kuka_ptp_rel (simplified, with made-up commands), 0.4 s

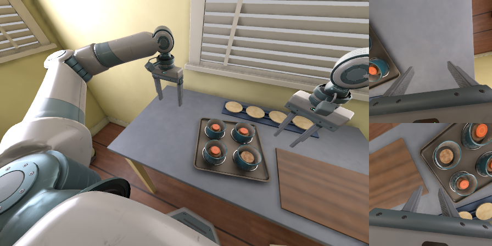R joints 115 39 -108 114 -74 80 -81, 539 -178 127, 0 0 -100, 47 88 1, 48. L joints 94 57 -80 112 97 -101 56, 544 329 127, 0 0 -100, 0 100 0, 103. Torso joints 638. Base. Camera 127 37 503, 61 31 -73, 45 -89 0

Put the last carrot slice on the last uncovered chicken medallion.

R: PTP_REL {A1 1.18, A2 13.29, A3 -2.69, A4 6.37, A5 -3.27, A6 1.87, A7 -6.19}
L: PTP_REL {A1 0.05, A2 -0.04, A3 0.02, A4 -0.09, A5 0.05, A6 -0.06, A7 -0.04}
